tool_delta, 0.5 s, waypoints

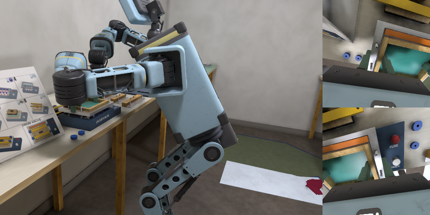R -292 363 1260, 1 100 1, 32 -1 95, 33. L -349 363 1092, -1 100 1, 32 0 95, 32. Base. Camera 1250, 2 29 96, 100 -6 0

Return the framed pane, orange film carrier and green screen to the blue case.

R501499514500500500493 L500501514500500500493
